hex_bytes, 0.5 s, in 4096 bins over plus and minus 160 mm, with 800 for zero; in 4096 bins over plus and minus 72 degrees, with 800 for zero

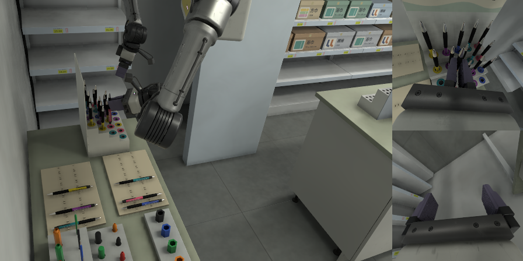R -230 728 1388, -31 95 0, -1 0 -100, 94. L -205 694 1051, -94 34 4, 5 0 100, 8. Base. Camera 871, 7 59 80, 99 -12 0

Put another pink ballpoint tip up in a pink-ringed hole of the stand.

8008008008008008000005FC7FE8B4800800800FFB800800800
